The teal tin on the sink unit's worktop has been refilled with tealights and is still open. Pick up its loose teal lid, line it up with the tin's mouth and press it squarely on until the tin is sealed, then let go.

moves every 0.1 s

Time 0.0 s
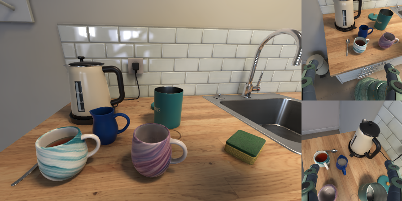C520 R491471323431564534524476594083t500451596i500549597e580459292 L429486251517560578598501478083t500550596i500451597e421511180

R501499499 L501499499
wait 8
R501500500t500501500i500499500
R504501505499501500500t500504501i500495502
R507501513499503500500t500513503i500480504
R511503522498504500500t500505501i500495501
R515505530497505500500t500515503i500477502
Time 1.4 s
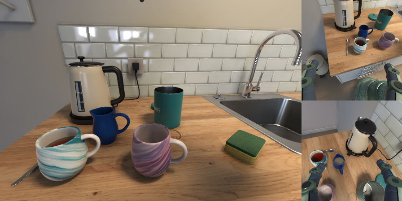C520 R494472329432565535527478594067t500459599i500537600e580460292 L429486251517560578598501478083t500550596i500451597e421511180

R518508537497506499500t500496498i500506497
R519512541497506499500t500503500i500495500
R519515542496506500500t500518498i500474495
R519517542496507500500t500502494i500504495
R518521540497507499500t500498494i500506494
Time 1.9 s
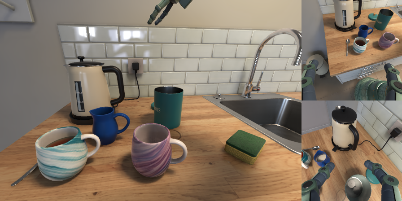C520 R504480352437568538538485591037t500473598i500520598e578462296 L429486251517560578598501478083t500550596i500451597e421511180

R517524538497506499500t500500498i500501499
R515527537497506500500t500495498i500508496
R513530535497506500500t500499496i500503494
R512534531497506499500
R510537528497506499500t500500496i500501494
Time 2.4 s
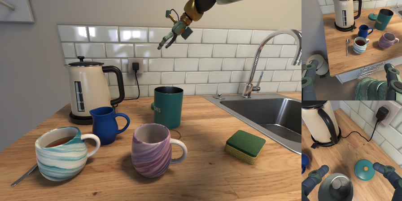C520 R511496372442571540548490587056t500465591i500532591e574466304 L429486251517560578598501478083t500550596i500451597e421511180

R508540525497506500500t500501497i500498495
R507542522497506500500t500502497i500496496
R505544518497506499500t500503497i500496497
R503545515497506499500t500503497i500496498
R501545512496506500500t500503497i500496498 L500500498
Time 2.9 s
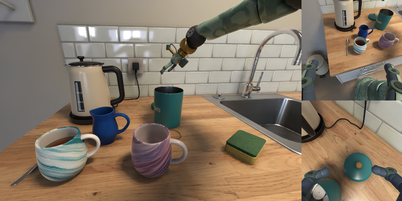C520 R515521385448574542557495582049t500468587i500528586e567472313 L429486251517560578598501478083t500550596i500451597e421511180

R499543509496506500500t500503498i500497499
R499538506497506499500t500503499
R499531503497506499500t500507499i500495499
R499523501497505500500t500503500i500499500
R499516500498504500500i500501500
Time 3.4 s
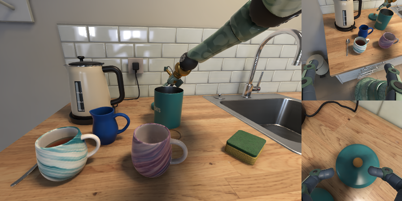C520 R514541388453578542566500575038t500475584i500523584e559477320 L429487251517560578598501478083t500550596i500451597e421511179

R500508500
hold
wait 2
R500499498
R500499499t500502500i500499500
R498500505t500503499i500495499
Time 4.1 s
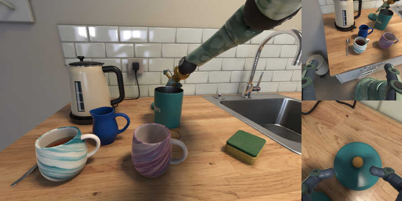C520 R514543389453578542567500574039t500475585i500525585e557478321 L429487251517560578598501478083t500550596i500451597e421511180

R497502511500501500500t500504500i500495500
R496510510500502500500t500504500
R497519506500502499500t500501500i500500501
R500521503500502499500t500501499i500496499
R501518501500502499500t500501500i500499500
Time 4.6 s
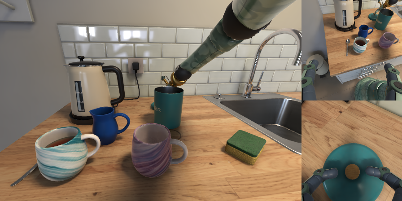C520 R512551394456579543569500572031t500479584i500520584e549482325 L429487251517560578598501478083t500550596i500451597e421511179

R500513499500502499500t500501500i500496499
R500509498499502500500t500500501i500500501
R501504499
R500500499500500500500
R500499498t500501500i500501500
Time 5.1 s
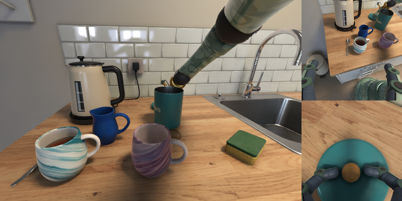C520 R512555394457579543571500571029t500479585i500519585e546484326 L429487251517560578598501478083t500550596i500451597e421511179

Rt500505500i500495500
hold
Rt500504500i500495500
Rt500503500i500495500
Ri500495500
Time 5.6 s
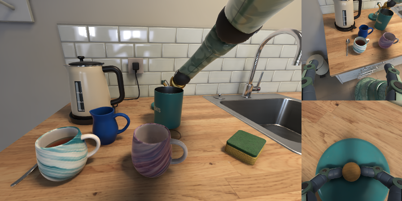C520 R512555394457579543571500571018t500485585i500514585e546484326 L429487251517560578598501478083t500550596i500451597e421511179

Rt500502500i500495500
Rt500499499i500498499
Rt500502498i500495497
hold
Rt500504498i500494497
Rt500504499i500495498
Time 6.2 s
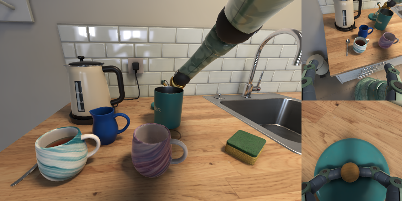C520 R512555394457579543571500571015t500485584i500511584e546484326 L429487251517560578598501478083t500550596i500451597e421511179

Rt500504499
Rt500504499i500495498
Ri500494498
Rt500504498
R500498498i500493497
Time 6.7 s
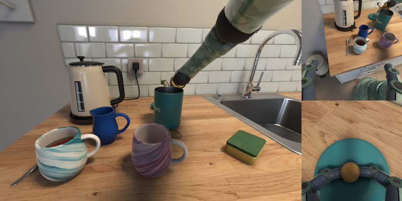C520 R512555394457579543571500571013t500486584i500510585e546484326 L429487251517560578598501478083t500550596i500451597e421511179

R500497498t500505498
hold
R501498498i500493496
Rt500505498i500492496
hold
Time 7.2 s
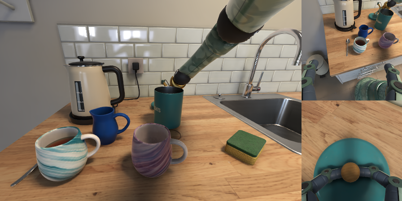C520 R512555393457579543571500571012t500487584i500510584e547484326 L429487251517560578598501478083t500550596i500451597e421511179

R500495498
R500488498501501500500t500505498i500491496
R501480498501502501500
R500472497500502501500t500506497
R500464496500503501500i500491495
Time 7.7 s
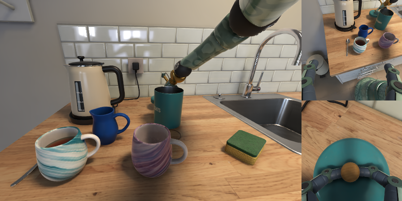C520 R512545393457579545573501569011t500487584i500509585e552481324 L429487251517560578598502478083t500550596i500451597e421511179

R500456494501503501500t500507496i500490494
R501451492501503500500i500489493
R502449489501504500500t500507497e522492485
R502450484501504500500i500489494
R502452477501503501500
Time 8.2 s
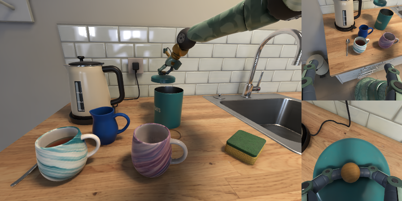C520 R513519387460577549577500563010t500488584i500509584e564475315 L429487251517560578598501478083t500550596i500451597e421511179

R502459469501503501500
R502470460501503501500
R503484455501503501500
R503501455501503501500e518494475
R502515461500503501500e514499480
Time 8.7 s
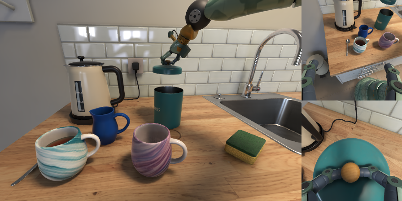C520 R514510366462576553581500559010t500488584i500509584e576469302 L429486251517560578598501478083t500550596i500451597e421511180

R501521470500503501500
R501520480500503500500
R501516487500503500500
R501510492
R501504496
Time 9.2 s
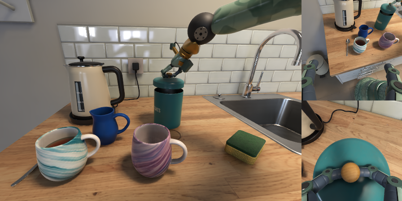C520 R515519358464575555584500555010t500488584i500509584e579470298 L428487251517560578598501478083t500550596i500451597e421511180

hold
hold
R500499499
R501501499500500499500
R501502499499500498500
R501503499498500497500
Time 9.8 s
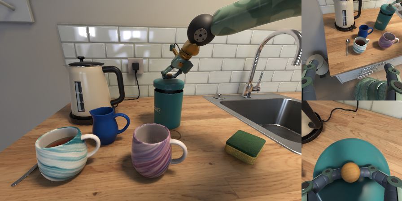C520 R515520358465576554584499555010t500488584i500509584e579470298 L428487251517560578598501478083t500550596i500451597e421511180

R501504500498500498500
R501504499499500499500
R500504498
R500505498
R501505499
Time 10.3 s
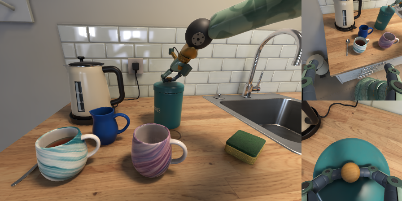C520 R515523358467578553584499555010t500488584i500509584e578471300 L428487251517560578598501478083t500550596i500451597e421511180

R501504499
R500504499
R500504498
R500504498
R501504499
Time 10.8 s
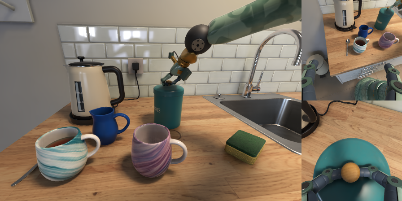C520 R515526358467578553584499555010t500488584i500509584e577471300 L428487251517560578598501478083t500550596i500451597e421511180

R501504499
R501505499
R500506499
R501508499
R501510499
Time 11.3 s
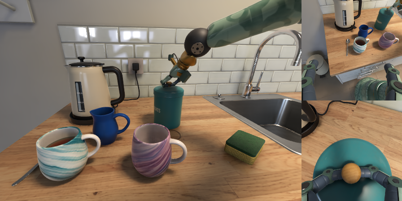C520 R515527359466578553583498555010t500489582i500509583e577472301 L428487251517560578598501478083t500550596i500451597e421511180

R501499499
hold
R501500500
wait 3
R501499499
hold
hold
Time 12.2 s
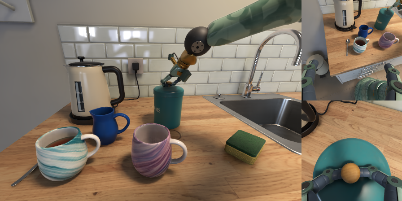C520 R515527359467578553584498555010t500488583i500509584e577471301 L428487251517560578598501478083t500550596i500451597e421511180

hold
Rt500505498i500492496
Rt500502499i500497499
Rt500499500i500501500
Rt500497500i500503500
Rt500495500i500505500
Rt500492501i500509500
Rt500492502i500509500
R500500498t500492502
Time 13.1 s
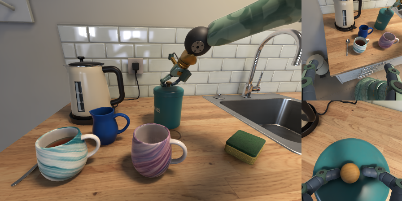C520 R515527359467578553584499555024t500482583i500517584e577471301 L428487251517560578598501478083t500550596i500451597e421511180

Ri500503501
Ri500500501
R501499498t500489501i500506501
R502495496t500486501i500510501
R503489494t500488500i500511500
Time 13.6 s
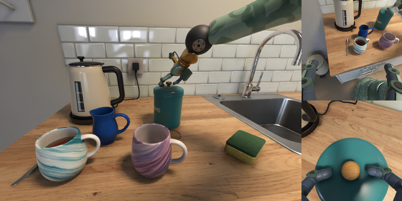C520 R515525358467578553584499555045t500469585i500525585e578471300 L428487251517560578598501478083t500550596i500451597e421511180

R505481491t500499500i500504500
R506474489t500505500
R507469488t500507500i500499500
R508466487
R507467488
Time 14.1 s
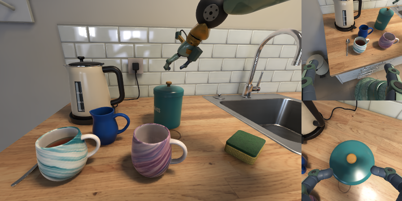C520 R519510352467578553584498555043t500473584i500527585e581465292 L428487251517560578598502478083t500550596i500451597e421511180

R506471489e505495485
R505477491
R504483494
R503490497
hold
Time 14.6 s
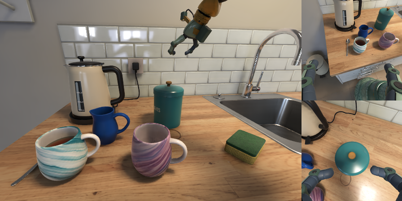C520 R521501349467578553584498555043t500473584i500527585e583463286 L428486251517560578598501478083t500550596i500451597e421511180

hold
hold
R500499498
hold
hold
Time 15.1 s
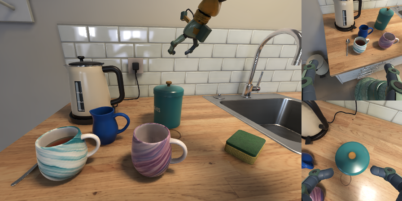C520 R521501349467578553584499555043t500473584i500527585e583463286 L428486251517560578598501478083t500550596i500451597e421511180

hold
hold
hold
hold
hold
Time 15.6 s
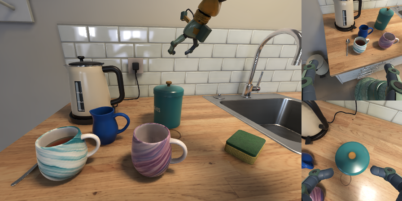C520 R521501349467578553584499555043t500473584i500527585e583463286 L428486251517560578598501478083t500550596i500451597e421511180

done
